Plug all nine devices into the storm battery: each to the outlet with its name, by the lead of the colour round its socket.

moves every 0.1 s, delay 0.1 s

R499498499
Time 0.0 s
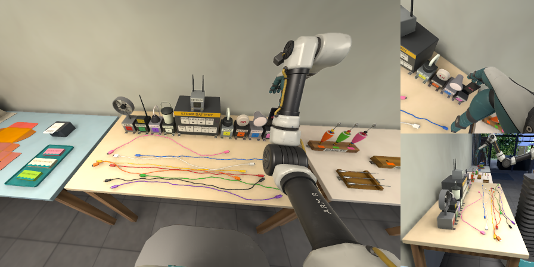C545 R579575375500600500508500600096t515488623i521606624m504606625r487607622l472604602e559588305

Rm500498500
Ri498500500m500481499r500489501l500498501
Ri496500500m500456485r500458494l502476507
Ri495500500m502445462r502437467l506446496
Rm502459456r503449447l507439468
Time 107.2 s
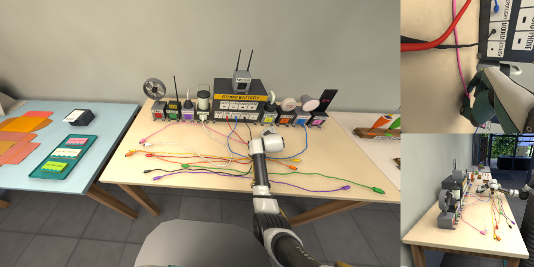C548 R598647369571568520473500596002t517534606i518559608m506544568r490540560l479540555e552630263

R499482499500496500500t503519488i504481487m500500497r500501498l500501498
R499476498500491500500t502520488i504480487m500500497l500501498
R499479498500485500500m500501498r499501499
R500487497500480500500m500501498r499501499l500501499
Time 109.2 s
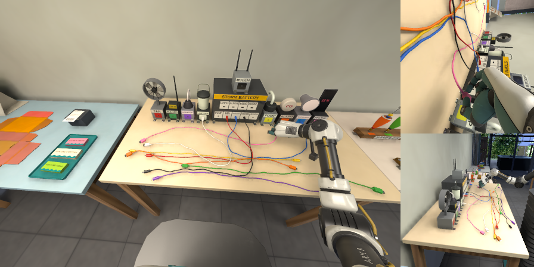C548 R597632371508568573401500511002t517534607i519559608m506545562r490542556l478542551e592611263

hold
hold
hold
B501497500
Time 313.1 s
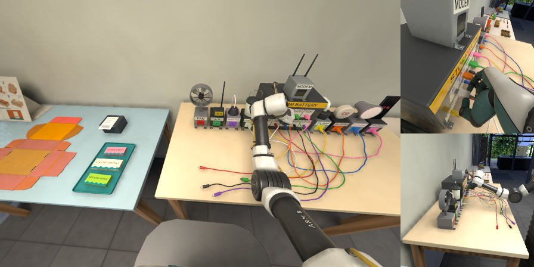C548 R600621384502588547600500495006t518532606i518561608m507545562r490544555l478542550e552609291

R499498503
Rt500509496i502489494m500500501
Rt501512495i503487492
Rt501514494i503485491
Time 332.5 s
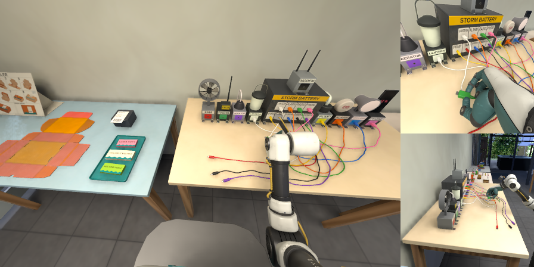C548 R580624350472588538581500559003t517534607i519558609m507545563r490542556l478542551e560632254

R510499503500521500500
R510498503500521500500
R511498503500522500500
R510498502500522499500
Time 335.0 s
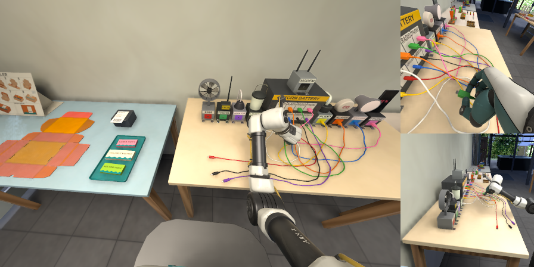C548 R599624357516588544594500467003t518533607i519558609m507545563r490543556l478542551e548622277

B500501501
B503508510
B508522527
R496497501 B512536546
B515547559
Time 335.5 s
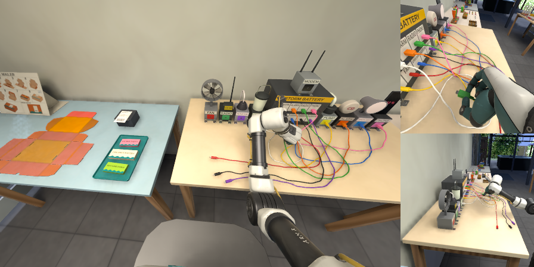C547 R598624358515588545594501467003t518533607i519558609m507545563r490543556l478542551e546622279

B517551564
B517549560
B513538548
B508524531
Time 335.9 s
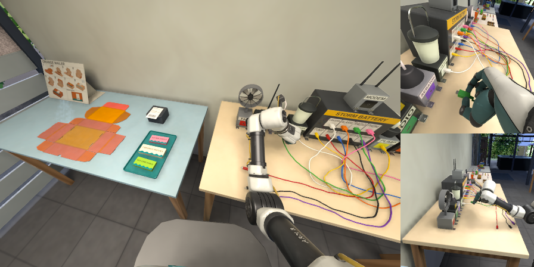C548 R599624357516588544594499467003t518533607i519558609m507545563r490543556l478542551e549622276

hold
hold
R504500498500500501500
R499499501
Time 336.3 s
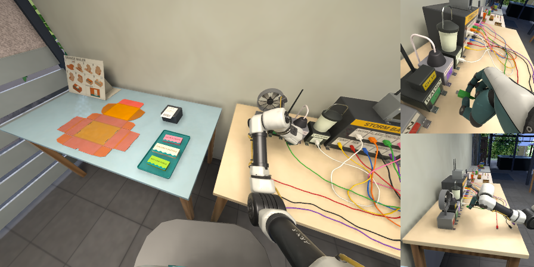C548 R600624356516588544594500467003t518533607i519558609m507545563r490543556l478542551e550622276

hold
hold
hold
hold
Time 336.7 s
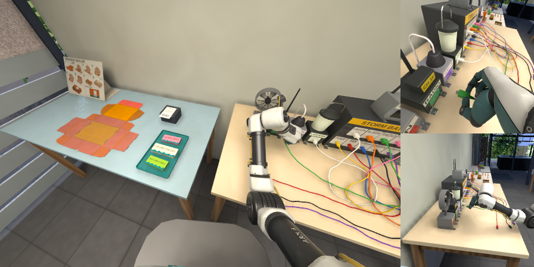C548 R599624357516588544594500467003t518533607i519558609m507545563r490543556l478542551e548622277

hold
hold
hold
R500509506
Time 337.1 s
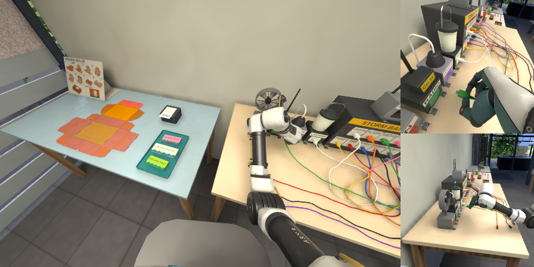C548 R599624357516588544594500467003t518533607i519558609m507545563r490543556l478542551e548622277

R502521513499500499500
R503529517498500498500
R503528517498499498500
R503527517499499498500
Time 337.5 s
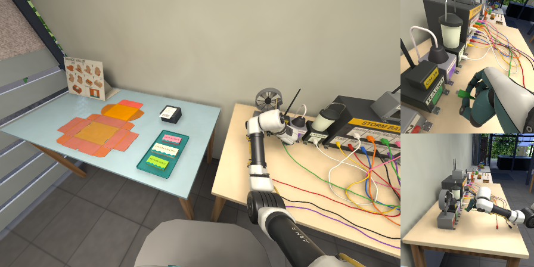C548 R600631361517589543594499467003t518533607i519558609m507545563r490543556l478542551e549621278

R504523517
R504514517500500499500
R504506515
R502500510
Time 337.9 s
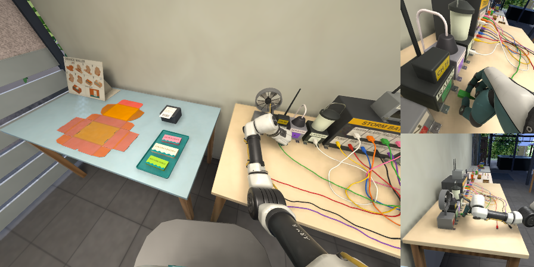C548 R602641368518589542594496467003t519533607i519558609m507545563r490543556l478542551e549619281

hold
hold
hold
R499498501
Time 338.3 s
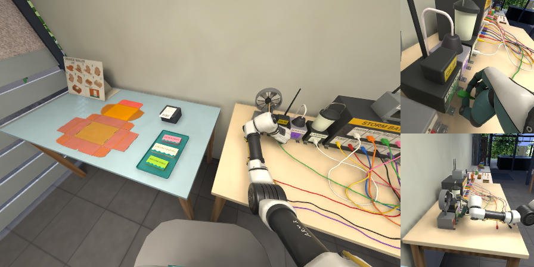C548 R603641371518589542594496467003t519533607i519558609m507545563r490543556l478542551e550617283

R499499503501501499500
R500498504
R500498503
R501497503500500500500
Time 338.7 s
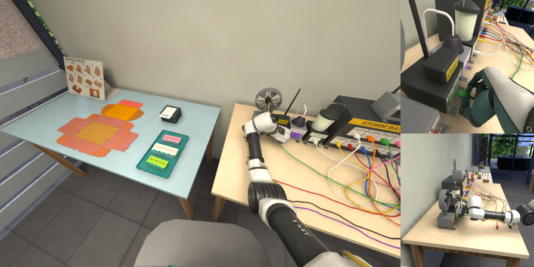C548 R603641372519589542594496467003t519533607i519558609m507545563r490543556l478542551e549616284

R500498503
R500497502
hold
R499497501
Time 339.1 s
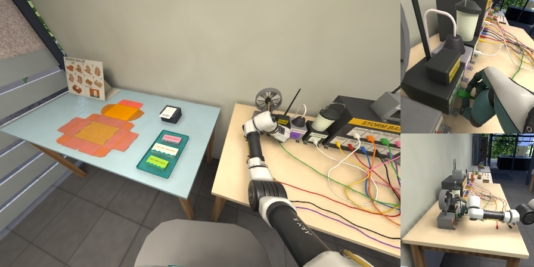C548 R604641373519589542594496467003t518533607i519558609m507545563r490543556l478542551e550615285

R499497502
hold
hold
hold
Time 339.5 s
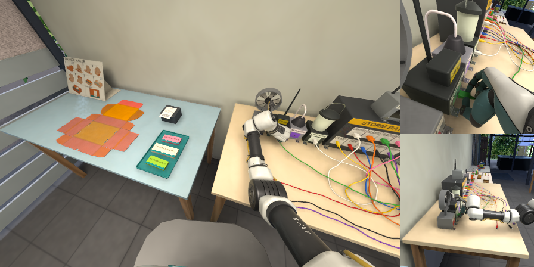C548 R604641373519589542594496467003t518533607i519558609m507545563r490543556l478542551e550615285

hold
R499498502
R499498503
R499498505
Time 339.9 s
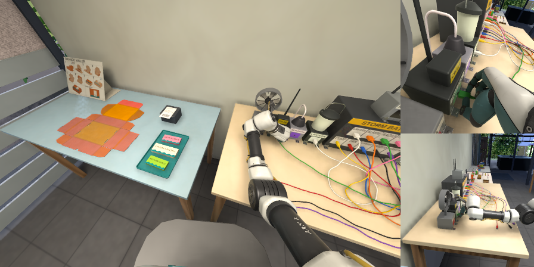C548 R604641374519589542594496466003t518533607i519558609m507545563r490543556l478542551e550615286

R499498506
R499498507
R499498506
R499498505
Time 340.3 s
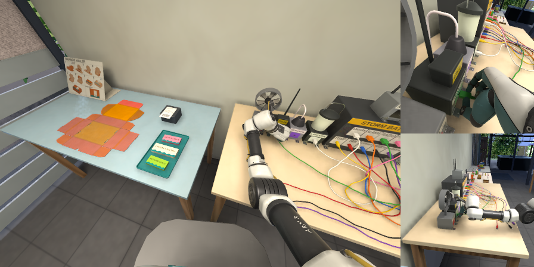C547 R604641375519589542594496466003t517534607i519558609m507545563r490543556l478542551e550614287

hold
hold
R500498502
R500498501t503516491i503483489
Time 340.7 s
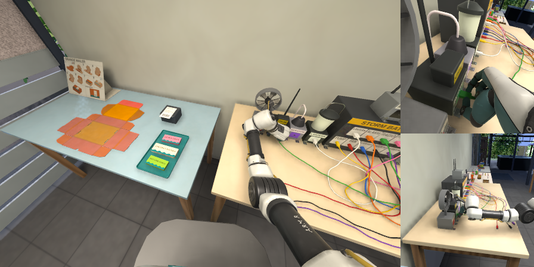C547 R604641375519589542594496466003t517534607i519558609m507545563r490543556l478542551e550613288

Rt501506498i501494497
R500498501t500499500i500501500
Rt500497500i500503500
Rt500494500i499505500
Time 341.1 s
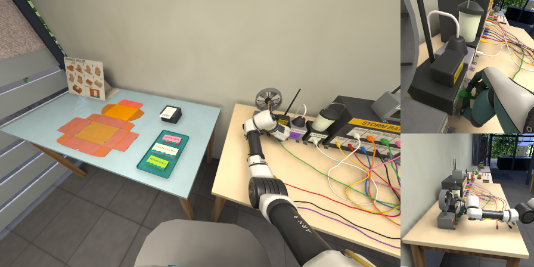C548 R604641375519589542594496466004t517533607i519559609m507545563r490543556l478542551e550614287

Rt500494501i499507499m500499505r500499502l500499501
Rt500498500i499504499m500499506r500498506l500498505
Rt501502500i500501499m500500506r500499504l500499504
Rm500500506r500499503l500499503
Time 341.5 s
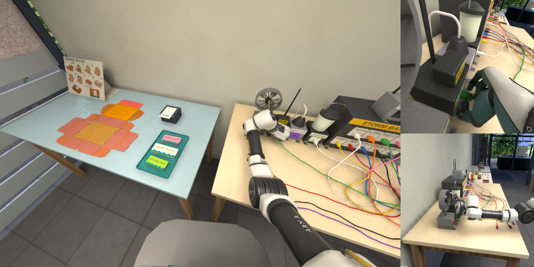C548 R604641375519589542594496467012t517528607i518565608m507544568r490541560l478540554e550613286

Rm500500505r500500502l501500502
R499497498
R498496497m500500502r500500502l501500502
R497493495r500500502l500500502
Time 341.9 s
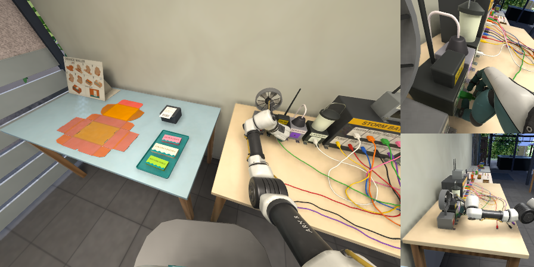C548 R604641375519589542594496467009t518530607i518564608m507544573r490541563l479540557e550613286

R495487490r500500502
R494481484r500500502l500500502
R493478480
R493479479r500499501
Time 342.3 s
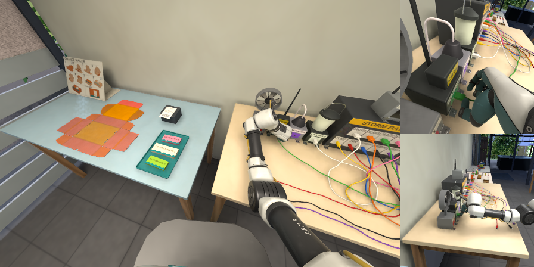C548 R603636371519589542594496467009t518530607i518564608m507544574r490541565l479539559e549616284

R494485486
hold
R499498499
R500499499
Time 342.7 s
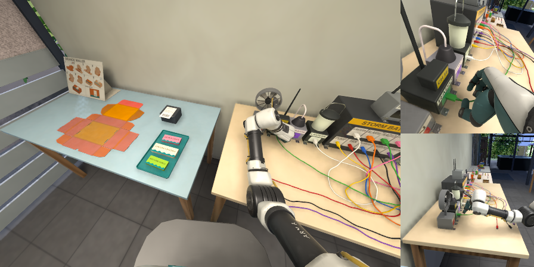C548 R601632367519589542594496467009t518530607i518564608m507544574r490540566l479539560e548618282

hold
R497495493500498500500i500499500
R492490483500494500500
R487489476500489500500
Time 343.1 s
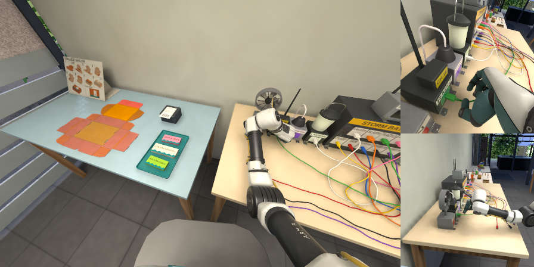C548 R601631365518589542595496468009t518530607i518564608m507544574r490540566l479539560e548619281

R484492476500484500500
R483497480500480500500
R484500484500479500500
R485501486500479501500
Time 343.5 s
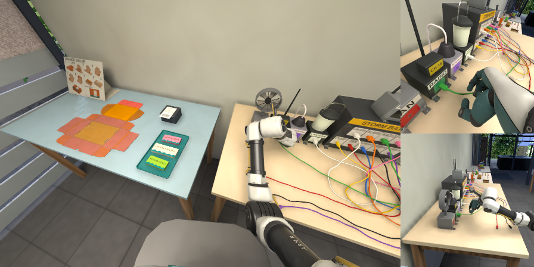C548 R595629357508589545599496490008t518530607i518564608m507544574r490540566l479539560e547626272

R487501487500479501500
R487501487501479501500
R487502488501479500500
R487502488500479500500
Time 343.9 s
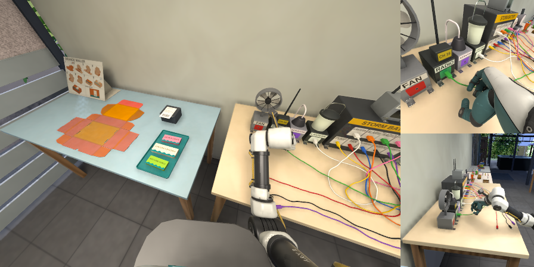C548 R589631353494589546598497517008t518530607i518564608m507544574r490540566l479539560e548631261

R488501489500479500500
R488501489500479501500
R488501490500479501500
R488501490500478501500
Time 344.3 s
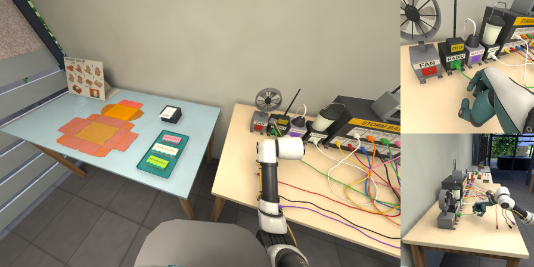C548 R584632348481589543590498544008t518530607i518564608m507544574r490540566l479539560e553634252

R488501490500478501500
R488502490500479500500
R488501490500479500500
R487501490500479501500
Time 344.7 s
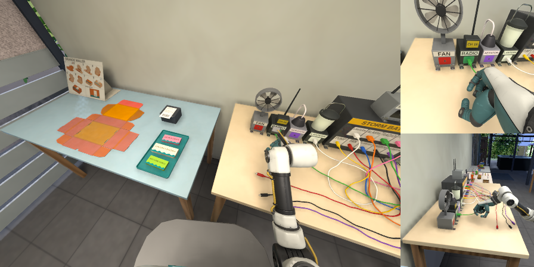C548 R579633345470589535574498568008t518530607i518564608m507544574r490540566l479539560e562634244

R487501489499479501500
R487502490499479501500
R486502489500479500500
R485502489500478500500
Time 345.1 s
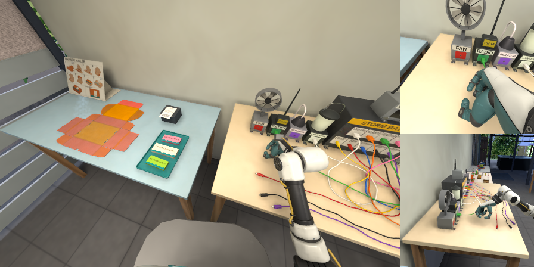C547 R574634341461589525552499585008t518530607i518564608m507544574r490540566l479539560e574632237

R483502488500478501500
R482503487499479501500
R479504484499479501500
R481503487500484500500
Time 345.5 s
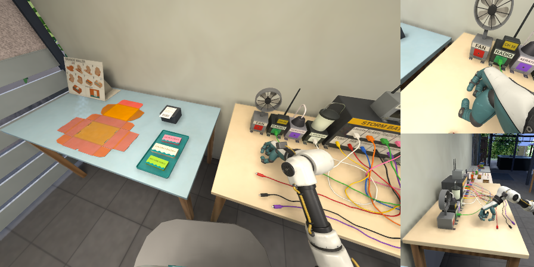C547 R568636335455588512526500597008t518530607i518564608m507544574r490540566l479539560e583627232

R489501492500491500500
R496499498
hold
hold
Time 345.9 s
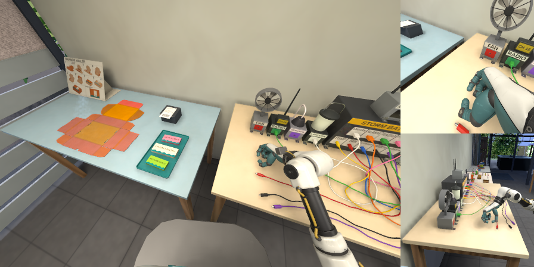C547 R564637332454588507514500599008t518530607i518564608m507544574r490540566l479539560e586626230

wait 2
R499499501
hold
R499499501
hold
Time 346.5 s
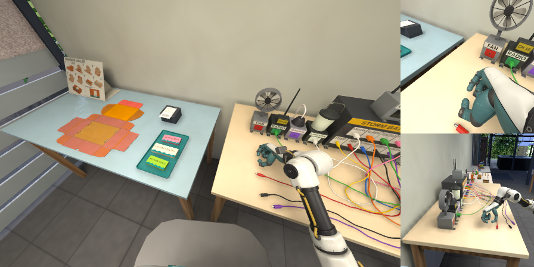C547 R564637333454588507515500599008t518530607i518564608m507544574r490540566l479539560e586626231

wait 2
B500502495
B499507482
B499515463
B499522447
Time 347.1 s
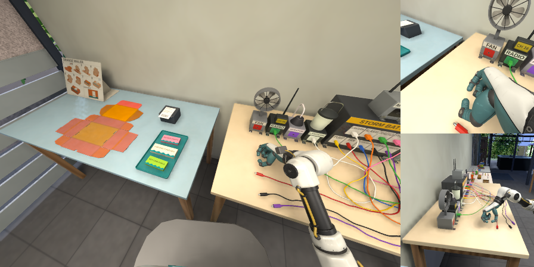C548 R564637333454588507515500599008t518530607i518564608m507544574r490540566l479539560e585626231

B499526438
B499525438
B499522445
B499516460
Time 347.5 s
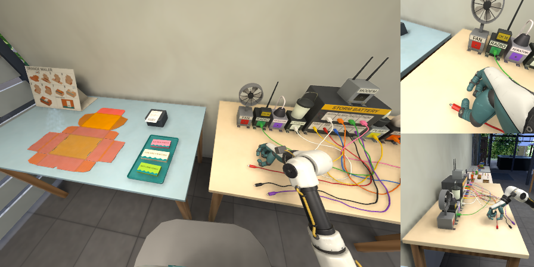C547 R564636333454589507514500599008t518530607i518564608m507544574r490540566l479539560e585626231

B499508479
hold
hold
hold
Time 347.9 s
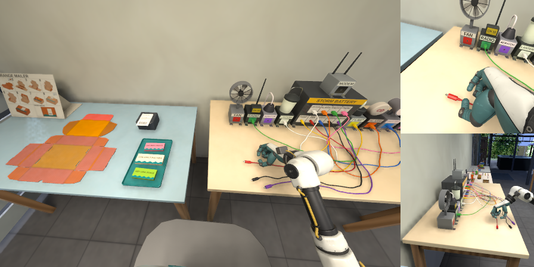C547 R565637333454588507515500599008t518530607i518564608m507544574r490540566l479539560e587626231

hold
hold
hold
hold
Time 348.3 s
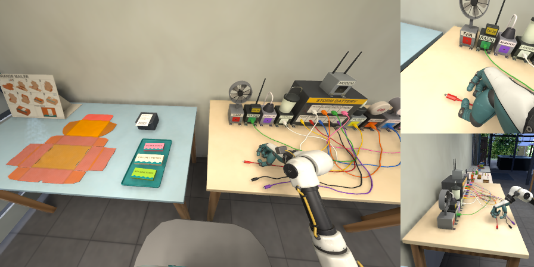C547 R564637333454588507515500599008t518530607i518564608m507544574r490540566l479539560e585626231

hold
R489507502
R479515504500499500500
R475523504
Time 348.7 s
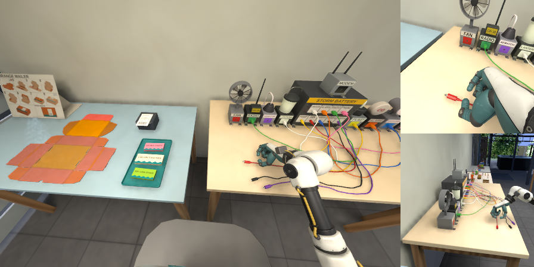C547 R563637333454589507515500599008t518530607i518564608m507544574r490540566l479539560e583627231

R482524503
R491522501
R497517500
R499510499
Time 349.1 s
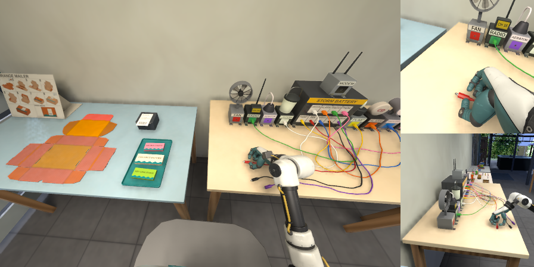C548 R557646334454588506514500599008t518530607i518564608m507544574r490540566l479539560e569634233

R499503500
R499499500
Rt499505500i500495500
hold
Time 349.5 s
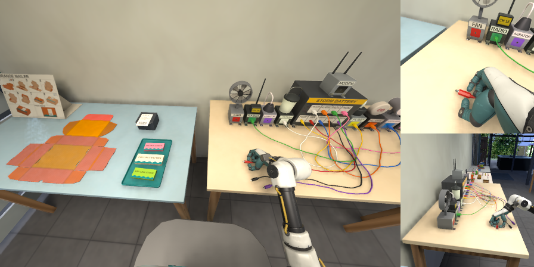C547 R557649334454588506514500599008t518530607i518563608m507544574r490540566l479539560e567634232

Ri500495500
Ri501495500
Rt500501498i501496498
Rt501509494i502490493m500500497r500501498l500500498
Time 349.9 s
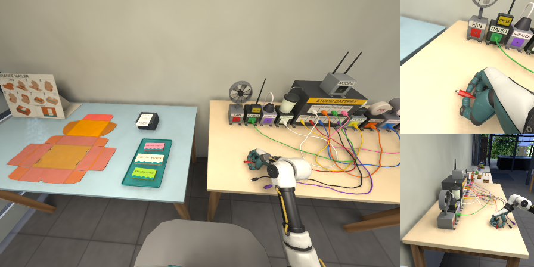C547 R557649334454588506514500599002t518534607i518559608m507544574r490540566l479539560e568634232

Rt502516490i503485489r500500497
Rt501513494i502487493m500500497l501500497
Rt501508497i502491497m500500497r500500497
Ri500491496m500500497r500500497l501501498
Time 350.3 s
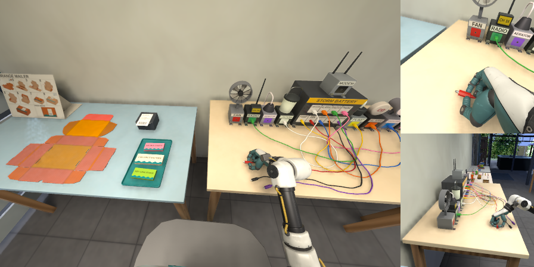C547 R557649334454588506514500599001t518535605i520557607m507544571r490540563l479540558e567634232

Rm500500497r500500497l501500498
Rm500500497r500500497l500500498
hold
Rm500500497r500501497l500500498
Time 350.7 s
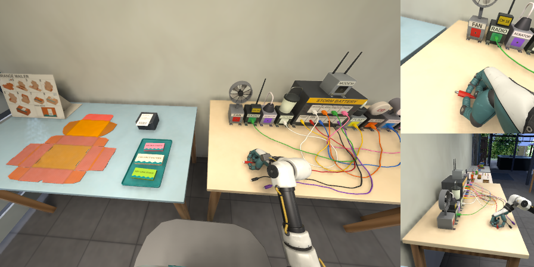C547 R557649334454588506514500599001t517534606i519556607m507544567r491540560l479540554e568634232

R500490500
R503475501m500500497l500501498
R513467503500502500500
R528473504500506500500t501508495m500501498r499501499
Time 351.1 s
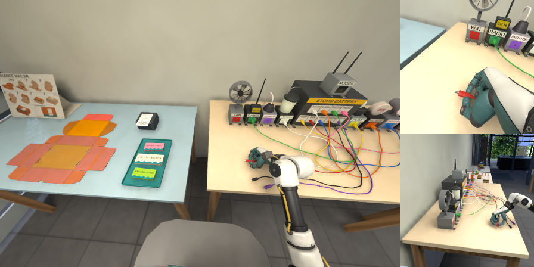C547 R558644335454588507514500599001t517534606i519556607m507544564r491541557l479540552e569634233

R538485504500511500500
R537493503500516500500r499501499l500501499
R530496501500519500500
R524497499500521500500t500509495i502491495r500501499
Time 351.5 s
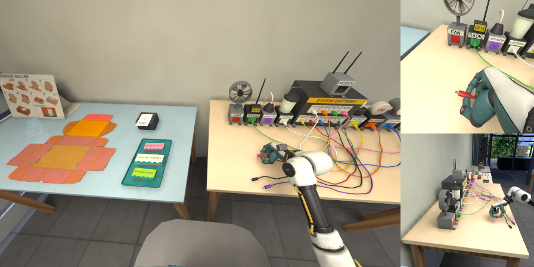C547 R571639336455588513529500596001t517534606i519556607m507545562r490542556l478541551e584626231

R522497499501521500500t500508496
R521498499500521500500r500501500
R520498499500521500500
R519498498500522500500
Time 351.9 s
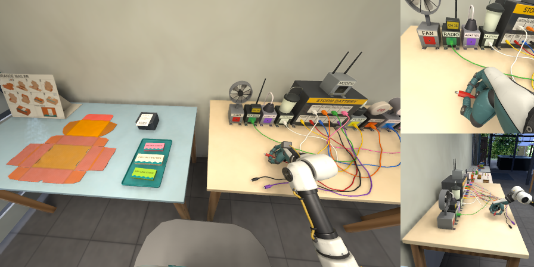C547 R580638336460588526555500584001t517534606i519556607m507545562r490543556l478542551e586626228

R518498498500522499500
R518498498500521499500
R517497499500521499500t500509495
R517498498500521500500
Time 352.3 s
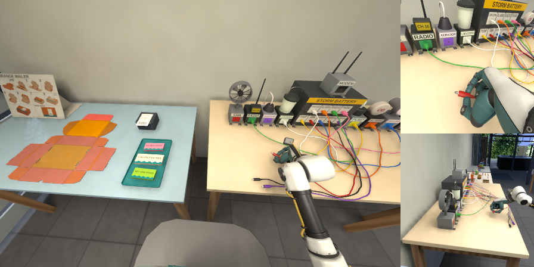C547 R588638336469588536576500565001t517535606i519556607m507545562r490543556l478542551e581628228

R516498499500521500500
R516498498500521500500t501508496
R516497499500521499500t501509495
R516497499499521499500t501508496
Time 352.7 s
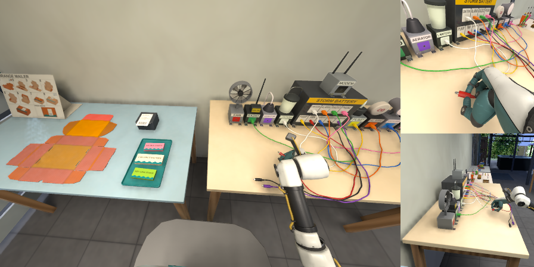C547 R595637336480588543591500541001t516535606i519556607m507545562r490543556l478542551e575631232

R516498499499521500500
R517498499500522500500t501509495
R517498499500521500500t501508495
R517497499500521499500
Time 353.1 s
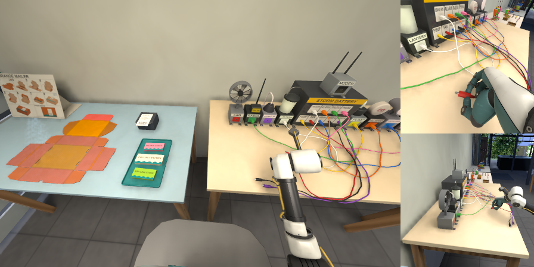C548 R603637335493588547599500514001t516535606i519556607m507545562r490543556l478542551e570633238

R517497499500521499500t501508496
R518498499500521500500
R519497499500521500500
R520497499500521500500
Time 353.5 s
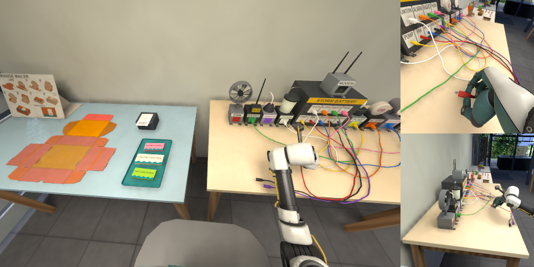C548 R610637335506588547599501487001t516535606i519556607m507545562r490543556l478542551e568632245

R521497499500521499500
R523497499499521499500
R526496500499521500500
R529496500500521500500
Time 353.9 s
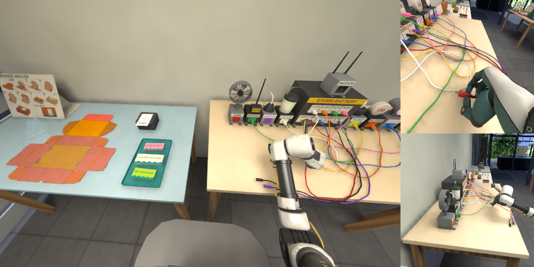C548 R620636335519588543591500459001t516535606i519556607m507545562r490543556l478542551e569630253

R524497499500516500500
R513497498
hold
hold
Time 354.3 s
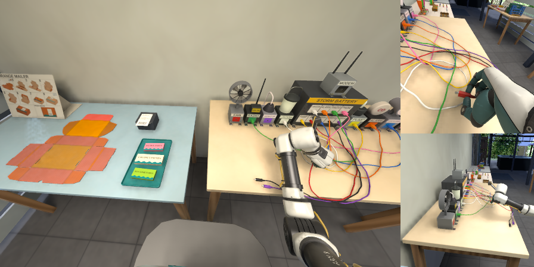C548 R628636334526588539583500444001t516535606i519556607m507545562r490543556l478542551e573626259

hold
hold
R499499500
B500500503
B500501513
